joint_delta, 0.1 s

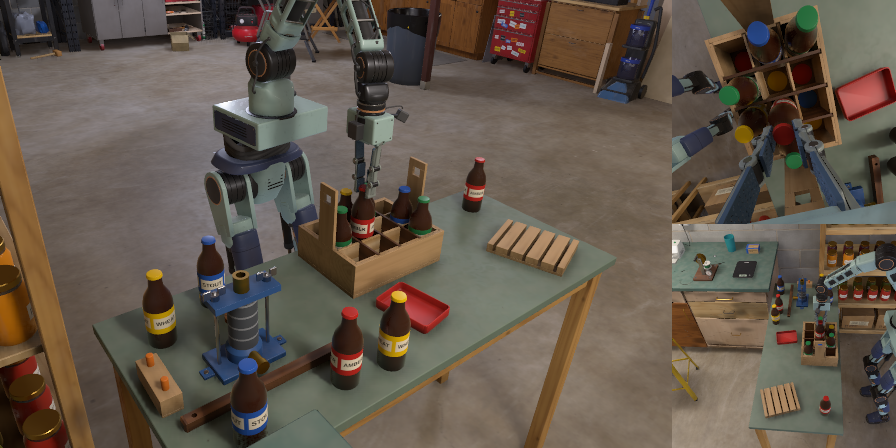R joints -5 28 -20 108 13 47 -105, 488 -92 215, 0 0 -100, 99 -13 0, 28. Torso joints 432. Base. Camera 1259 -1004 779, -60 63 -49, 71 70 5

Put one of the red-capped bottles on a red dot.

R510526513510511464492472 B500500500
